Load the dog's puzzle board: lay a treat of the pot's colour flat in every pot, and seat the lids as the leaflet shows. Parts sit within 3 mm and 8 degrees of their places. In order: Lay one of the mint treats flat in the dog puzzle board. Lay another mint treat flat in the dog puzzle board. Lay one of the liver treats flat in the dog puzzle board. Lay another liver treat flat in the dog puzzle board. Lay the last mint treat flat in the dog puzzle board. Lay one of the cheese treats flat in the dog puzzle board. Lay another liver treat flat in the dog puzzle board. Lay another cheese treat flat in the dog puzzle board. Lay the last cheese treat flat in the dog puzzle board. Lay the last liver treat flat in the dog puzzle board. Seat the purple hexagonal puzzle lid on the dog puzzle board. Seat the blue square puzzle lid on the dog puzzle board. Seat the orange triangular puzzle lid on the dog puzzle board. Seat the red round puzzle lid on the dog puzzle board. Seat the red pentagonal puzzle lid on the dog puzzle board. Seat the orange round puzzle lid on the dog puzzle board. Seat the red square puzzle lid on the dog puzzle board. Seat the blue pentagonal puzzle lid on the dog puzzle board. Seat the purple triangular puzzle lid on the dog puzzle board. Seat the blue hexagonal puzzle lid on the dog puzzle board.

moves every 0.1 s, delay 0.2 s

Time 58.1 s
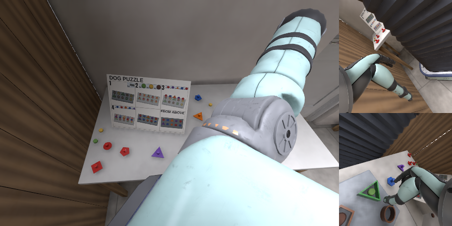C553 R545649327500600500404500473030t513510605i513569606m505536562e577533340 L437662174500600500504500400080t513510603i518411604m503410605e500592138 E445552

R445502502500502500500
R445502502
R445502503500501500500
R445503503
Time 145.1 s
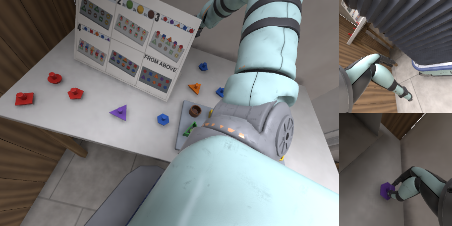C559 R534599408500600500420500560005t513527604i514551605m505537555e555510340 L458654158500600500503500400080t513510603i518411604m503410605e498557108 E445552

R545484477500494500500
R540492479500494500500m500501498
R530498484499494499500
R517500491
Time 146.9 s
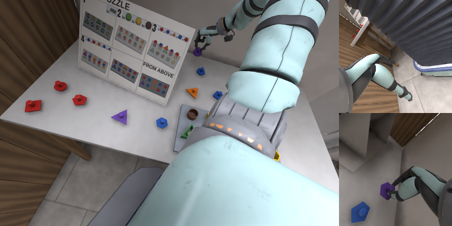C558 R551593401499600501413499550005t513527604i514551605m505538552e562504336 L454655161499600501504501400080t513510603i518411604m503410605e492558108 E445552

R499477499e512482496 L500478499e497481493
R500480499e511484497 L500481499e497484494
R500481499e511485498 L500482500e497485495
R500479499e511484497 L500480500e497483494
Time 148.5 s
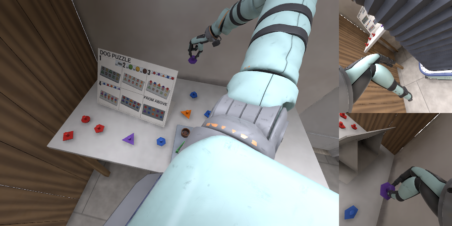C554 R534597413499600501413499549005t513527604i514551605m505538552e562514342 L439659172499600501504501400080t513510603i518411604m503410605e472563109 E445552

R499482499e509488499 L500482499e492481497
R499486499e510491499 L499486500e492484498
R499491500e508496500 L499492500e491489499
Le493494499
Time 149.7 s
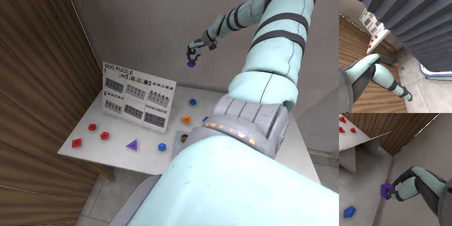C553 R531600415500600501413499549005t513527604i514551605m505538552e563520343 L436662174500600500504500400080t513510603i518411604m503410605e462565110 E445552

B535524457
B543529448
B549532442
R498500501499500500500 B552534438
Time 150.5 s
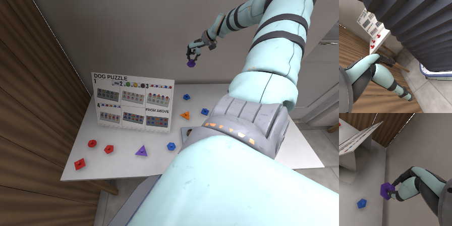C553 R531600415500600500413500549005t513527604i514551605m505538552e564521343 L437662174500600500504500400080t513510603i518411604m503410605e459565112 E445552

B535524458
B525518470
B515510482
hold
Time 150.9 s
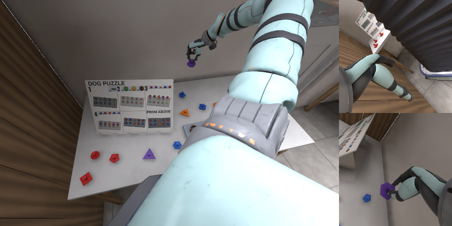C553 R532600415500600500413500549005t513527604i514551605m505538552e566520344 L438662174500600500504500400080t513510603i518411604m503410605e464565111 E445552

Rt503513496
hold
hold
hold
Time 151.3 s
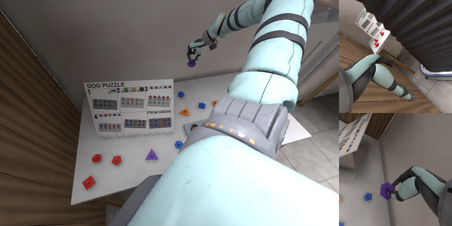C553 R532600415499600500413499549005t513527604i514551605m505538552e564520344 L437661174500600500504500400080t513510603i518411604m503410605e464565110 E445552

hold
hold
hold
hold
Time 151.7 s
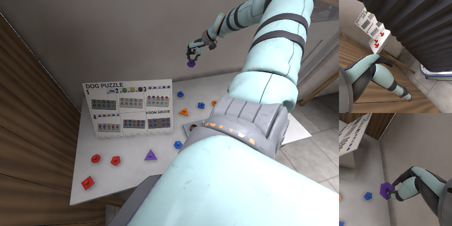C553 R531600415500600500413500549005t514527604i514551605m505538552e565520344 L437662174500600500504500400080t513510603i518411604m503410605e465565110 E445552

hold
R509506494500499500500
R518514486500497500500
R526520481500496500500
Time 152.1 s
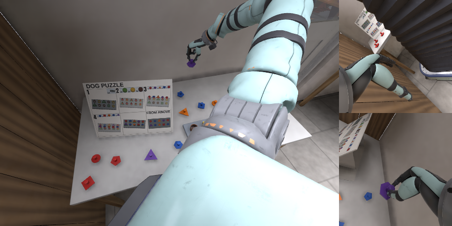C553 R532600414499600500413499549005t514527604i514551605m505538552e564520344 L437661174500600500504500400080t513510603i518411604m503410605e464565110 E445552

R533525477500496500500t500513496
R536527475500497499500
R536527475500497499500
R536527475500496500500
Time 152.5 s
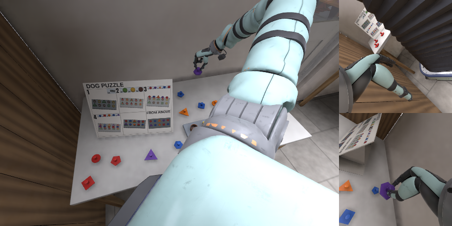C553 R545611406499600500410499544005t514527604i514551605m505538552e566520343 L437662174500600500504500400080t513510603i518411604m503410605e465565110 E445552

R536527475500496500500
R535527475500496499500
R535527475499496499500
R535526475499497499500
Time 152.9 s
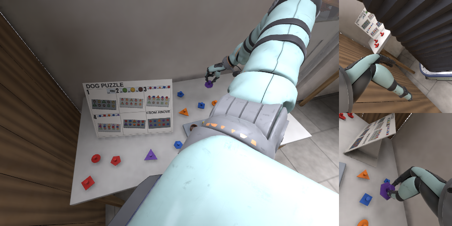C553 R561623395499600501408499539005t513527604i514551605m505538552e570526343 L437662174500600500504500400080t513510603i518411604m503410605e464565110 E445552

R536526475500497499500
R536526475500496500500
R535526475500496500500
R535527475500497499500
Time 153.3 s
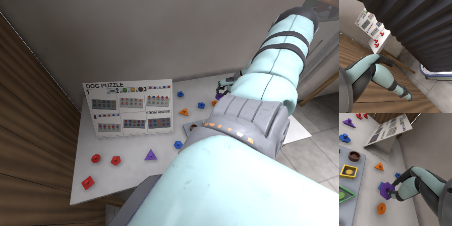C553 R577636384500600500406500534005t513527604i514551605m505538552e577537341 L437662174500600500504500400080t513510603i518411604m503410605e464565110 E445552

R534526477500497499500
R530523479500497499500
R524519483500497499500
R513514491
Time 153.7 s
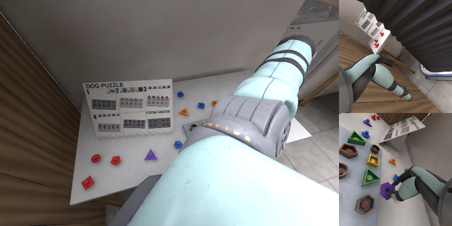C553 R592648373499600500404500529005t513527604i514551605m505538552e583551336 L437661174500600500504500400080t513510603i518411604m503410605e464565110 E445552

R502509498
R498504500
hold
R499498500
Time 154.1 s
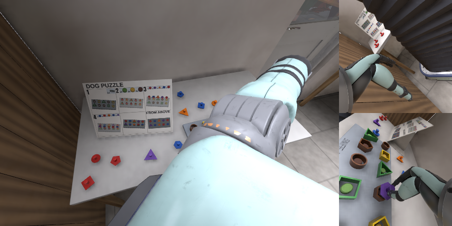C553 R597654370500600500404500527005t513527604i514551605m505538552e585557333 L437661174500600500504500400080t513510603i518411604m503410605e464565110 E445552

hold
hold
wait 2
R498498501
hold
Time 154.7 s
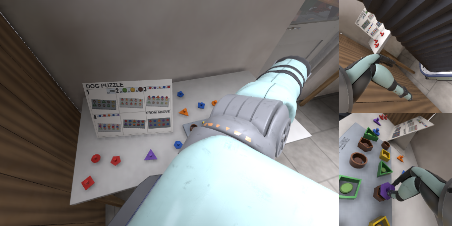C553 R597654370500600500404500527005t513527604i514551605m505538552e585557333 L437661174500600500504500400080t513510603i518411604m503410605e464565110 E445552

hold
hold
R498500499
R498503499500499500500
R498505500
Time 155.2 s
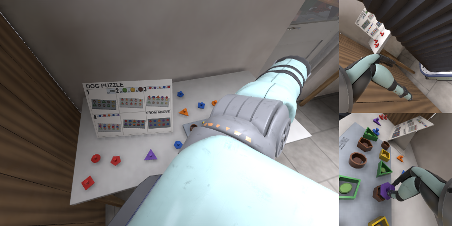C553 R597654370500600500404500527005t513527604i514551605m505538552e585557333 L437661174500600500504500400080t513510603i518411604m503410605e464565110 E445552

R498505500
R498505500501500500500
R499506500
hold
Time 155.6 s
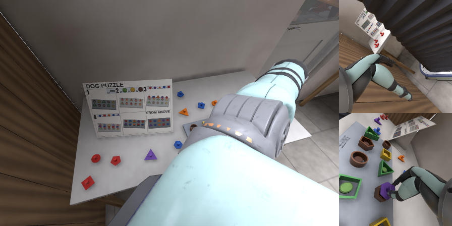C553 R597656370500600500403500526006t514526604i514551605m505538552e585560333 L437662174500600500504500400080t513510603i518411604m503410605e464565111 E445552

hold
hold
R498503501
R497502500
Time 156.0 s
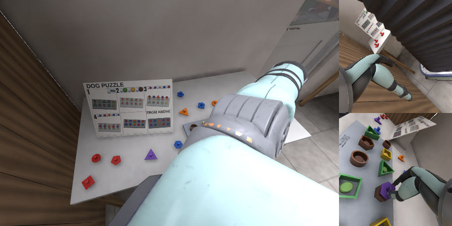C553 R597657370500600501403500526006t514526604i514550605m505538552e585561333 L437662174500600500504500400080t513510603i518411604m503410605e464565111 E445552

hold
R498502499
R499502499
R500502499
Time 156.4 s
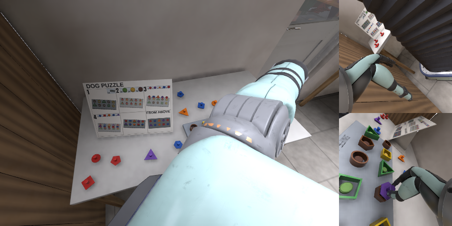C553 R597656370500600501403500526006t513526604i514550605m505538552e585559333 L437662174500600500504500400080t513510603i518411604m503410605e464565111 E445552

R500502500
hold
R500502501
R499502502
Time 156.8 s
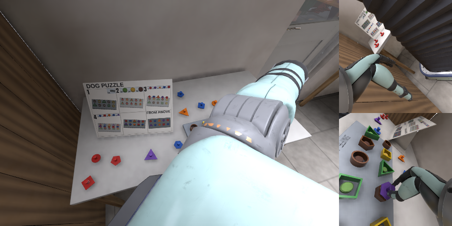C553 R597656370500600501403500526006t513526604i514550605m505538552e585560333 L437662174500600500504500400080t513510603i518411604m503410605e464565111 E445552

R498502502
R498500502
R498500500
R498500499
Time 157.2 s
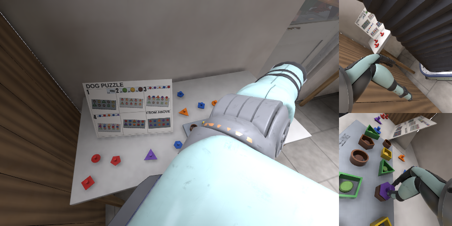C553 R597657370500600500403500526006t513526604i514551605m505538552e584561332 L437661174500600500504500400080t513510603i518411604m503410605e464565110 E445552

R498500499
hold
hold
Rt501511497i501492497
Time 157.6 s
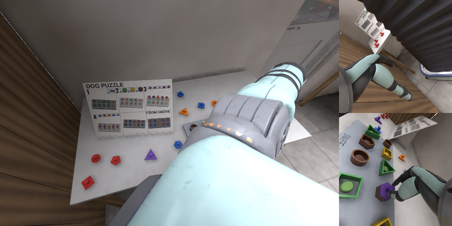C553 R597658370500600500403500526006t513526604i514550605m505538552e585561333 L437661174500600500504500400080t513510603i518411604m503410605e464565110 E445552

R498498500t500504499i500497499
Rt500499500i500501500
Rt500499500i500501500
Rt500498500i500502500
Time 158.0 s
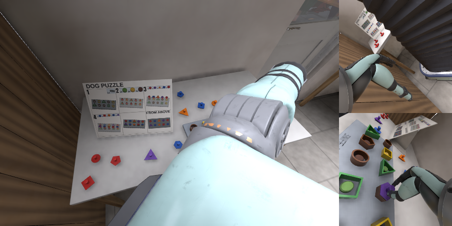C553 R597658370500600500403500526007t513525604i513551605m505538552e585561333 L437661174500600500504500400080t513510603i518411604m503410605e464565110 E445552

Rt500498500i500503500
R499498500t500495500i500506500m500500501
R499495500t500489500i500511501m500499505
R500485500500501500500t500492500m500499507
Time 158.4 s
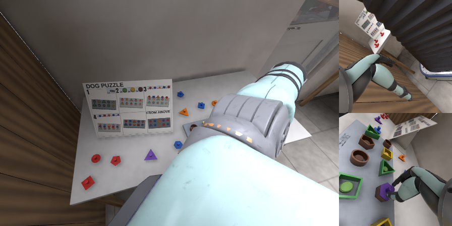C553 R597658370500600500403500526012t513522604i513555605m505538552e585561332 L437661174500600500504500400080t513510603i518411604m503410605e464565110 E445552

R497476501m500499506
R485475506500502500500i499502500m500500505
R472479513
R461491521500502500500m500500503
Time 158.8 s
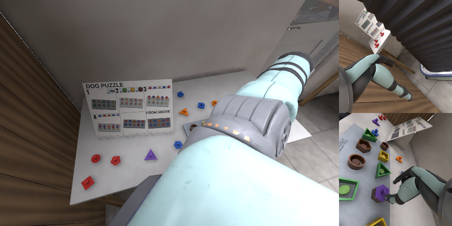C553 R594650371500600501404500528024t513514604i513564606m505537560e584551335 L437661174500600500504500400080t513510603i518411604m503410605e464565110 E445552

R455504525499503500500
R455511526499502500500
R456514528500502500500
R457515529501502500500
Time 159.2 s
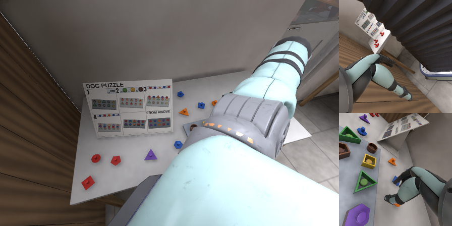C553 R577650381500600500405500531024t513514604i513564606m505537562e579548340 L437662174500600500504500400080t513510603i518411604m503410605e464565110 E445552

R459513529501502500500
R465511528500503500500
R473509525500503500500
R484507516
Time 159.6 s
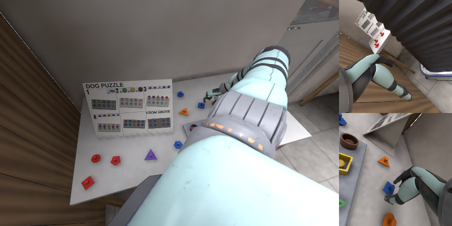C553 R560657394500600500406500535024t513514604i512564606m505537562e573558343 L437661174500600500504500400080t513510603i518411604m503410605e464565110 E445552

R493505507
R498503502
hold
hold
